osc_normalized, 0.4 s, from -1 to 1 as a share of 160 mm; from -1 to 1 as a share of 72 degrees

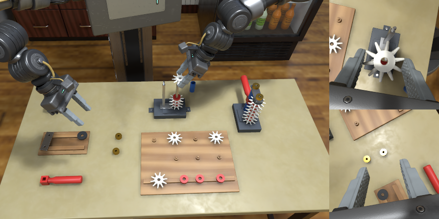R 484 -263 999, 25 43 -87, 87 -50 0, 47. L 390 91 963, -12 -48 -87, -97 26 0, 56. Base. Camera 1020 -176 1672, -57 19 -80, 29 96 2

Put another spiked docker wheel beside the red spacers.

[0.000, 0.000, 0.000, 0.000, 0.000, 0.000, 0.15, -0.041, -0.011, -0.035, 0.000, 0.000, 0.000, 0.16, 0.000, 0.000, 0.000]
